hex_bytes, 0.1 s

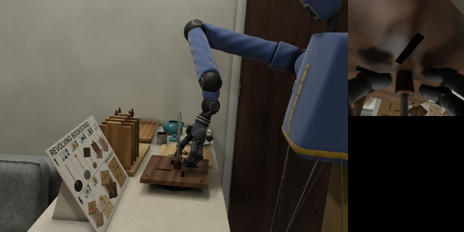R 53 500 1240, -41 88 -23, 40 -5 -92, 43, tips 0 -33 159, 15 34 161, -15 31 160. Base. Camera 581, 1 24 97, 100 -4 0

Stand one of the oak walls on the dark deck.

83880972C8178BD7FEBA2800800800800800800800800800800800800
